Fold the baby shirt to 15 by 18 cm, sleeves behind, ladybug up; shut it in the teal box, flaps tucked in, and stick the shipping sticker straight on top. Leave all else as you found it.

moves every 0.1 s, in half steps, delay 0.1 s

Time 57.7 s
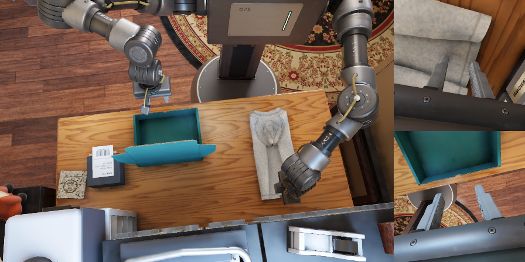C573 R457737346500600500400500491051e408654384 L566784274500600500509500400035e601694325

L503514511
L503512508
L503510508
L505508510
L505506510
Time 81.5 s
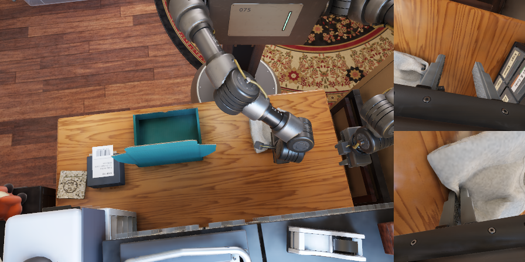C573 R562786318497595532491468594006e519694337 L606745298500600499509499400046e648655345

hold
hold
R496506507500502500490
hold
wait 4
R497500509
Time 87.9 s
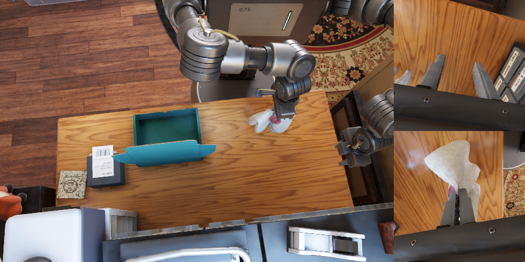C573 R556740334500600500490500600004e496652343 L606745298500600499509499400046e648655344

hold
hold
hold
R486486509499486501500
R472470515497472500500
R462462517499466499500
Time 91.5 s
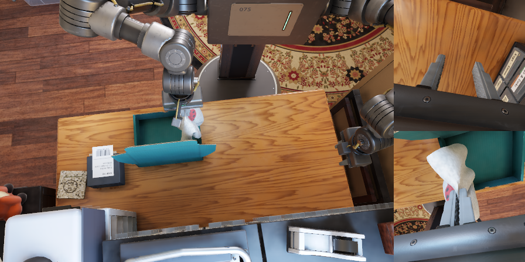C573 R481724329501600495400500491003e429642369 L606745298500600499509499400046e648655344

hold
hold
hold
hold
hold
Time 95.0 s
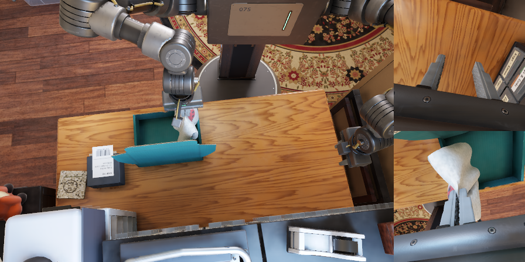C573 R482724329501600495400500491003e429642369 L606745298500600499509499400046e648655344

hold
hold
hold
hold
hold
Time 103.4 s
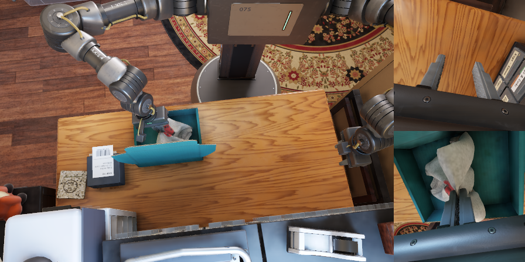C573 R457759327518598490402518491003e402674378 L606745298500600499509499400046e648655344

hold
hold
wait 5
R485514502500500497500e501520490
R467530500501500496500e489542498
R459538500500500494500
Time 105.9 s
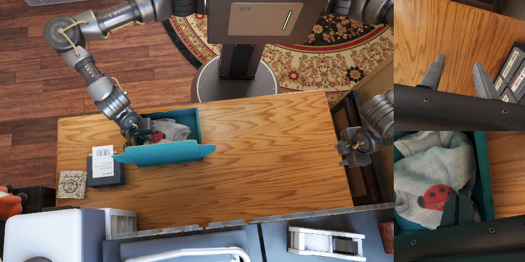C573 R442782325521597490402520491003e395691383 L606745298500600499509499400046e648655344

R499500501
hold
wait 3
R506482503
R513464504500500503500
R517452505
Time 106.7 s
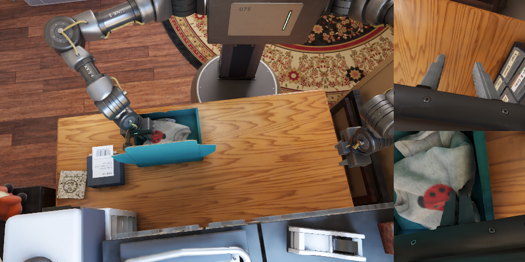C573 R442781325521597490402520491003e395690383 L606745298500600499509499400046e648655344

R521450504500500503500
R526446505500500503500
R528442505502498504500
R533434506500498506500e530452465
R537426507502500507500e537444461
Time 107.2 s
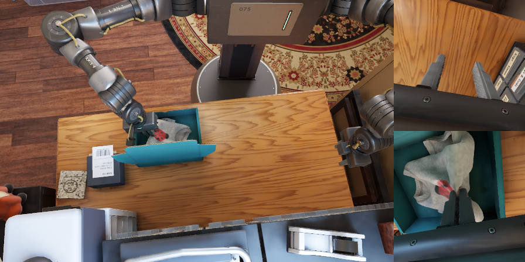C573 R448767325517598490402517491003e397684381 L606745298500600499509499400046e648655344

R544420508500500508500
R551416507500500508500
R554420507502500507500e557424457
R555422508502498507500e564418461
R557426509502498507500e568420465
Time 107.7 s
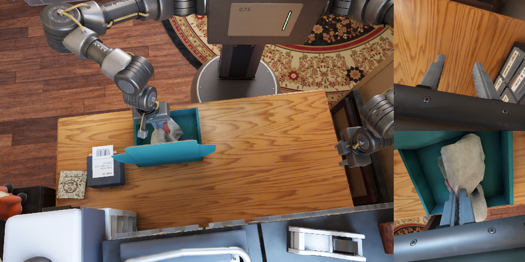C573 R460746327511599490401510491003e406667376 L606745298500600499509499400046e648655344

R560430509503500506500e573422469
R561434508503500506500
R564438508503500506500
R565452509504500507500
R570468510503500506500
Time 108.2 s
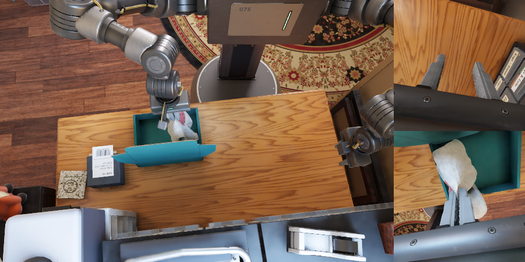C573 R475728328504600492400504491003e421648372 L606745298500600499509499400046e648655344

R573486510502498504500
R575496510501498501500e572486455
R580502511503500500500e572490455
R581504510e572496455
R584504510501500499500e575500455
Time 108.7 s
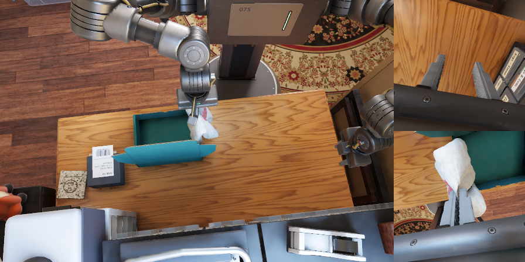C573 R494723330501600494400500491003e438640364 L606745298500600499509499400046e648655344

R585504511
R584506513503500500500
R584506513
R582508511
R582508511501498499500
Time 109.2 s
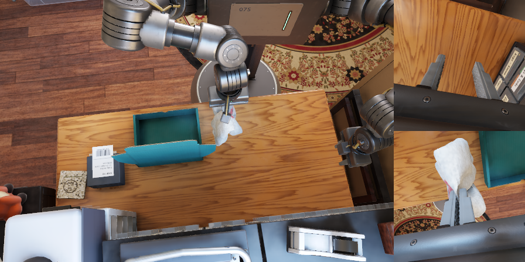C573 R516724332501600496400500491003e457638356 L606745298500600499509499400046e648655344

R582512511e580512473
R585516511503500500500e585514476
R588522511
R592528512503500500500
R587534513
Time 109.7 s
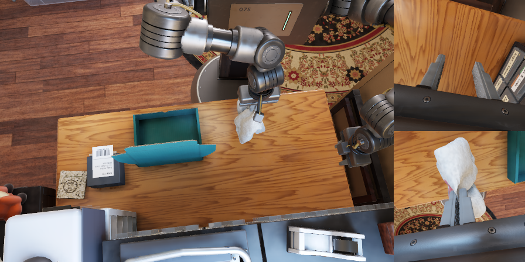C573 R538728334501600498400500491003e478640351 L606745298500600499509499400046e648655344

R574538512
R556538511501500499500
R537534507503500500500
R517522505
hold
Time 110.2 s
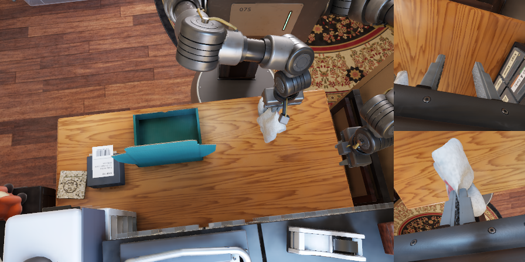C573 R555737335501600500400501491003e496647347 L606745298500600499509499400046e648655344

hold
hold
hold
hold
hold
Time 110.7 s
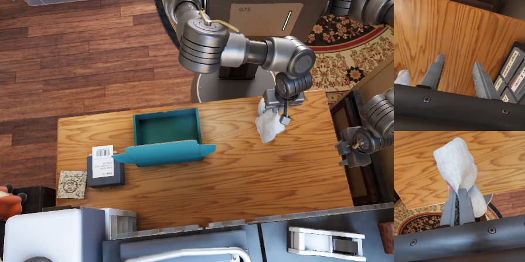C573 R556738336501600500400501491003e496648346 L606745298500600499509499400046e648655344

hold
hold
hold
hold
hold
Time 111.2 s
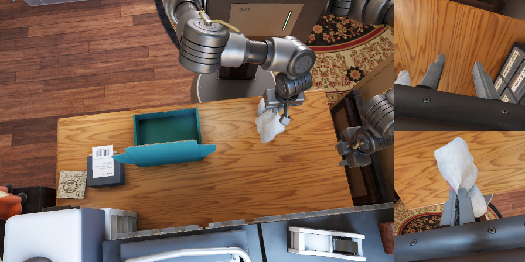C573 R556738336501600500400501491003e496648346 L606745298500600499509499400046e648655344

hold
hold
hold
hold
hold
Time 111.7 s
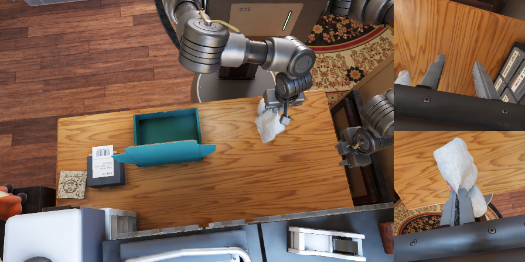C573 R556738336501600500400501491003e496648346 L606745298500600499509499400046e648655344

hold
hold
hold
hold
hold
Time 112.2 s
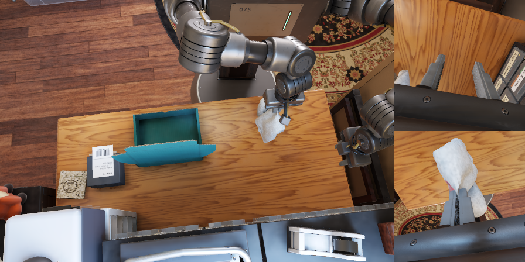C573 R556738336501600500400501491003e496648346 L606745298500600499509499400046e648655344

hold
hold
hold
hold
hold
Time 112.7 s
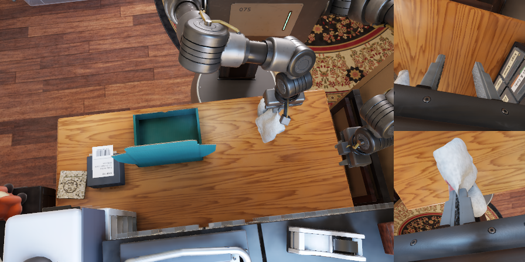C573 R556738336501600500400501491003e496648346 L606745298500600499509499400046e648655344

R496514504500500497500
R492530503500500494500
R485538502501500493500
R479540502501500493500
R473540502500500492500e457534476
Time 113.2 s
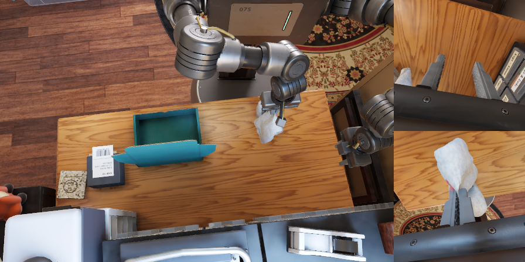C573 R554742335504600501400504491003e493651343 L606745298500600499509499400046e648655344

R466542501498500490500e448534476
R456546500498500487500
R448548498498500487500
R445548498497500489500
R443548499498500490500
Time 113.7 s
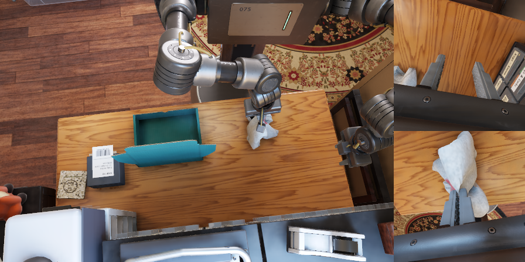C573 R544754335514599500401513491003e478659338 L606745298500600499509499400046e648655344

R445550500497500489500
R446550499495500490500
R448550498495502490500
R448550498495502490500e428556501
R452548499495500490500e427554505
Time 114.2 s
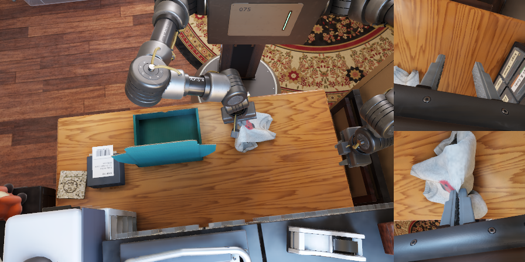C573 R530767333523597497403522491003e459671336 L606745298500600499509499400046e648655344

R452544499495500490500e430550511
R453538500497502494500
R456534500497502497500
R460528499496502499500
R460522499494502500500
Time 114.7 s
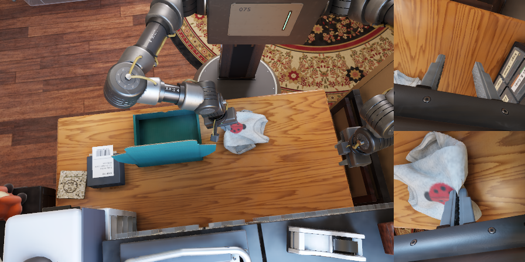C573 R517777332529595493405528491003e443681339 L606745298500600499509499400046e648655344

R462512500496500504500
R462506500497500509500
R463504498499500510500
R463504498499500510500
R465502500499500510500
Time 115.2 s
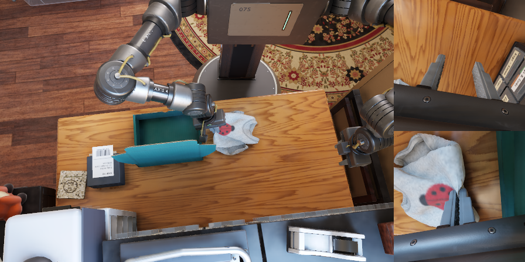C573 R507781331525596490403524491003e436683342 L606745298500600499509499400046e648655344

R467502500499500510500
R480500501
hold
hold
hold
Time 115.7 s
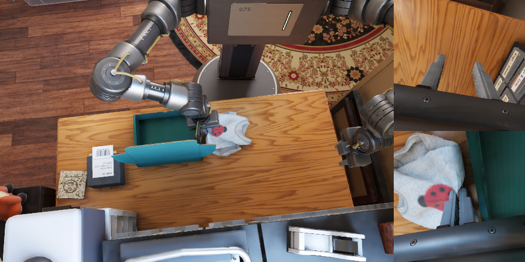C573 R500781331519598490402518491003e434682343 L606745298500600499509499400046e648655344

hold
hold
R503502503
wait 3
R507482504499500504500
R514460505499500507500e532460492
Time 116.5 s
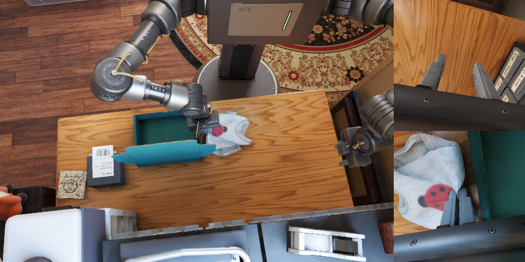C573 R501781330519598490402518491003e434682343 L606745298500600499509499400046e648655344

R520448505497500509500e539450493
R517448505497500509500e535452497
R514446505497500509500
R512444505499500507500
R510442504496500507500
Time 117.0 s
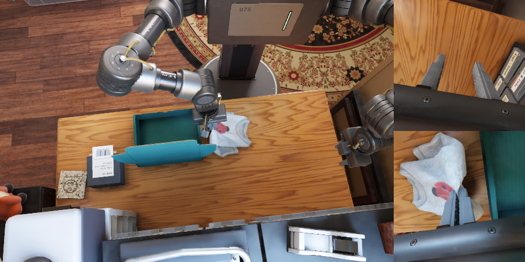C573 R504767331512599488401510491003e443668343 L606745298500600499509499400046e648655344

R509438503496500507500
R509436503497500509500
R507434504497500509500
R504438504496500507500e521452522
R502442504496500507500e515456522
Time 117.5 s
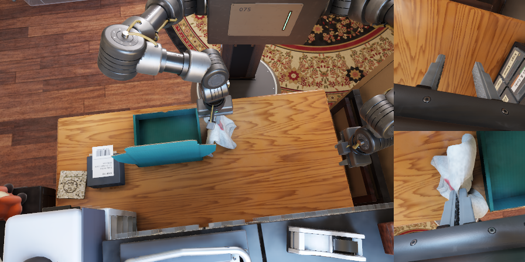C573 R506750331505599485400504491003e448654347 L606745298500600499509499400046e648655344

R499446504496500504500
R497450503
R490454502497500500500
R485458502497500500500
R482468502497500500500
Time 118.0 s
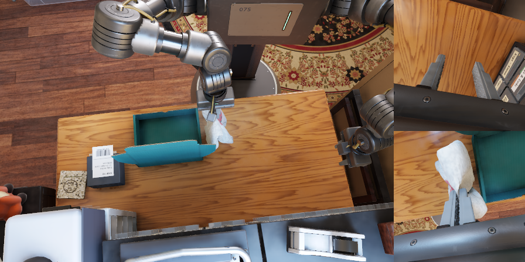C573 R505736331503598481400501491003e448643355 L606745298500600499509499400046e648655344

R480480501496498502500
R479490499494498500500
R476498499494500500500
R473502497
R472504498494500500500
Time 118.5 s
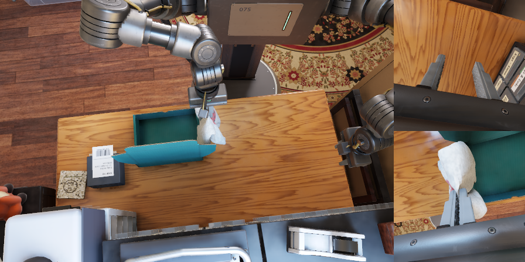C573 R499732330503597478400501491003e442641360 L606745298500600499509499400046e648655344

R470508497
R470512497494500500500
R480508501
hold
R502500504
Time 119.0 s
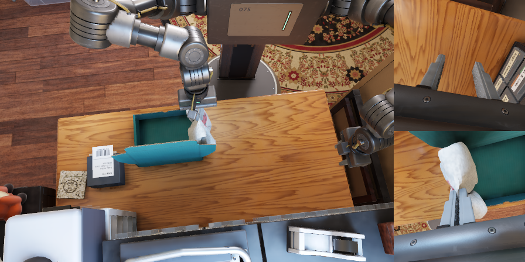C573 R492734329503597474400501491003e435644363 L606745298500600499509499400046e648655344

hold
hold
hold
hold
hold
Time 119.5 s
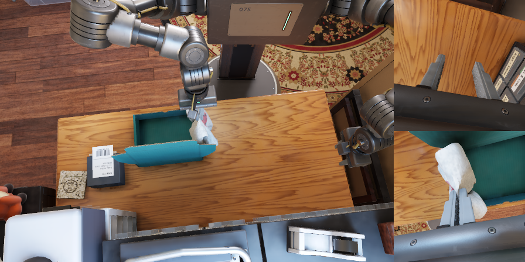C573 R492734329503597474400500491003e435644363 L606745298500600499509499400046e648655344

hold
hold
hold
hold
hold
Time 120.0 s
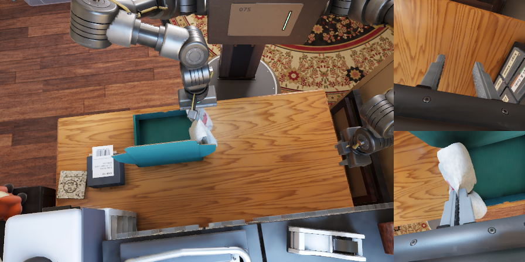C573 R492734329503597474400501491003e435644363 L606745298500600499509499400046e648655344

hold
hold
hold
hold
hold
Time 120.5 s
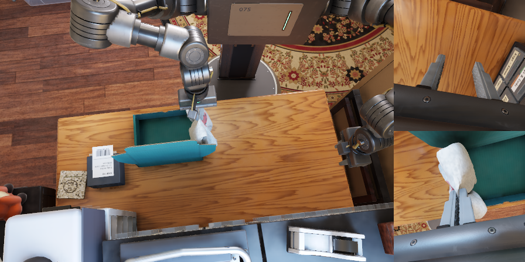C573 R492734329503597474400501491003e435644363 L606745298500600499509499400046e648655344

hold
hold
hold
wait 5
R487502496497500500500e490512496
R473502488e477518501
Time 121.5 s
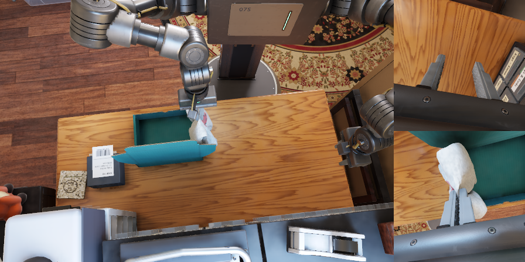C573 R492734329503597474400501491003e435644363 L606745298500600499509499400046e648655344

R468504487496500499500e475522501
R474508487494500500500
R484516485496500499500
R490526485497500497500
R492536488497500494500
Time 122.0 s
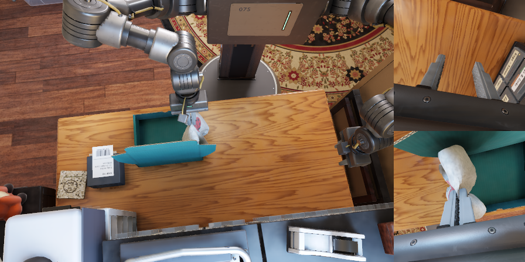C573 R486736325504596471400501491003e429647365 L606745298500600499509499400046e648655344

R493542490497500494500
R491544495498500493500
R493544499500500492500
R492542500500500492500
R489542500500500492500
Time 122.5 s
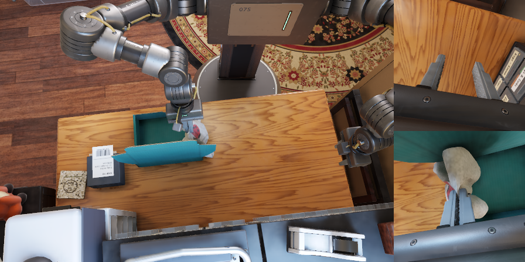C573 R483746321509595470401507491003e423657362 L606745298500600499509499400046e648655344

R482540502501500490500
R476540502501500490500
R469540501501500490500e461550515
R463540501500500492500e462548520
R459540500500500492500e461550524
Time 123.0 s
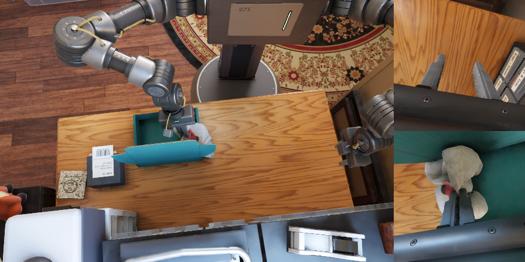C573 R478757321517594471402515491003e413669365 L606745298500600499509499400046e648655344

R455540499500500494500e465548522
R453538497500500494500e472542521
R453536497500500494500
R455534499
R458532501
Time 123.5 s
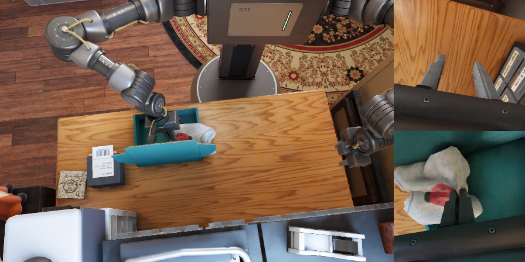C573 R466767320523593472403521491003e402680375 L606745298500600499509499400046e648655345

R462528500
R465526500e492534503
R465524500e492534503
R466522501e496522502
R469518501
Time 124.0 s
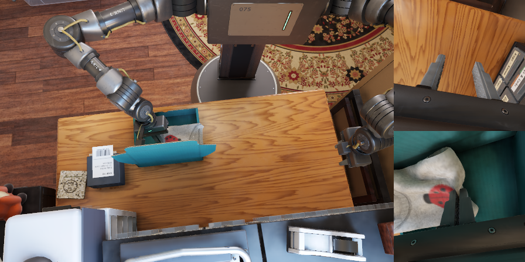C573 R456774319523593472403522491003e397688381 L606745298500600499509499400046e648654344

R470516502
R473516502501500501500
R475516504
R475514504500500503500
R475512504500500503500
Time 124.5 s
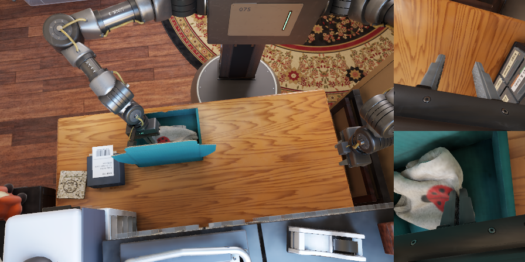C573 R448779319523593472403521491003e394691385 L606745298500600499509499400046e648655344

R477510504
R480508504501500501500
R489506503
hold
hold
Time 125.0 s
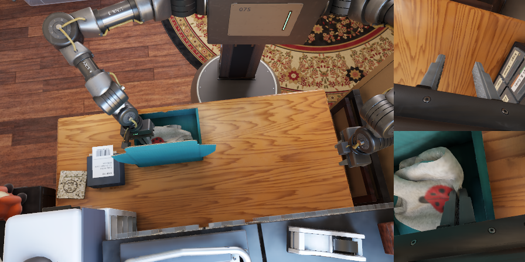C573 R443781319522594473402520491003e393692387 L606745298500600499509499400046e648655344

hold
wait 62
R499502504503498500500
R499502507507498501500
R500502508509498503500
R500502508506498503500
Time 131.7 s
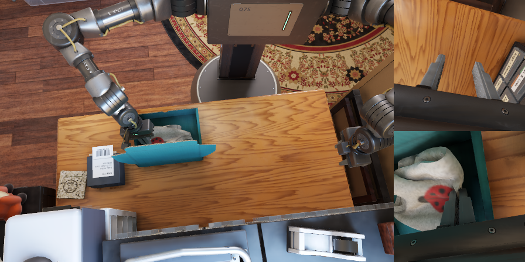C573 R443781319521594475402520491003e394692386 L606745298500600499509499400046e648655344

R499504510507500501500
R499504510507500501500
R499502510509498503500
R500502508
R500502506504498501500
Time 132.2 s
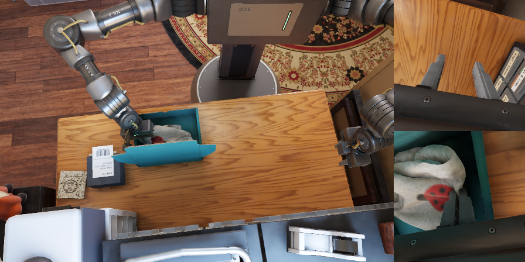C573 R442782321520596482402519491003e395691384 L606745298500600499509499400046e648655344

hold
hold
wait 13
R500500503500500500510
R500500503500500500505
hold
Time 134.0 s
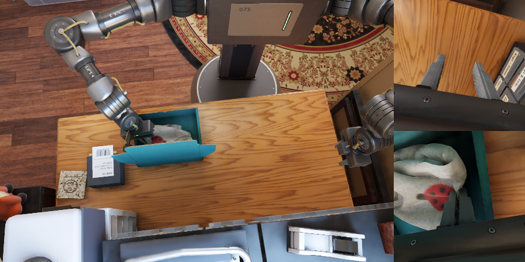C573 R442782321520597484402518491003e396691383 L606745298500600499509499400046e648655344

hold
R502502504500500500509
R504500504
R506500503500500500516
R506500503
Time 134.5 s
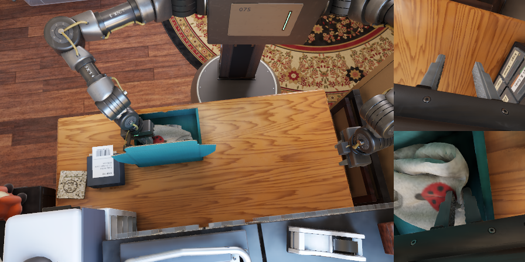C573 R443782322520597484402518491016e396691383 L606745298500600499509499400046e648655344

R506500503
R504498504
R502492504
R499482504500500503500
R499468507
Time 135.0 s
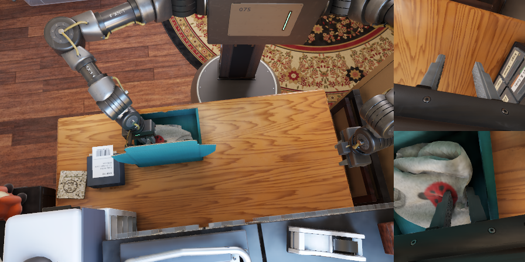C573 R444781322520597484402518490024e396690382 L606745298500600499509499400046e648655344

R500454508500500503500
R500444511499500504500e511470488
R503442511e511468488
R505448513502500504500e514470483
R506456511503500506500e518472475
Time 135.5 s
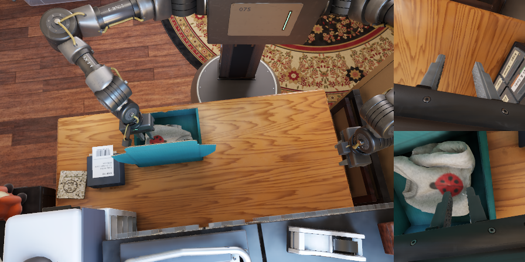C573 R444769323517597483402515490024e395685385 L606745298500600499509499400046e648655344

R512460514504500507500e522466471
R519460515504500507500e524466468
R523460516504500507500
R527462517503500506500
R525472515503500506500
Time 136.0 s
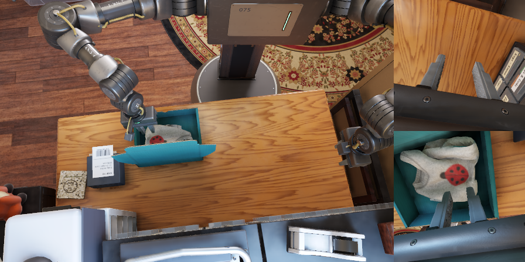C573 R447758326511598486401510491024e398677383 L606745298500600499509499400046e648655345

hold
R504498504
hold
hold
R534508504503498500500
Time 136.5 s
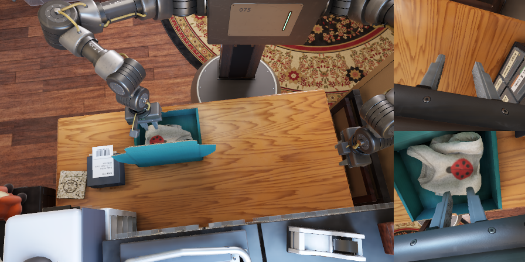C573 R450754328509599487401508491024e400674381 L606745298500600499509499400046e648655345

R567514508504498501503
R579520506
R575522504504500501500
R565524506504500501500
R555526508504500501500e554500436
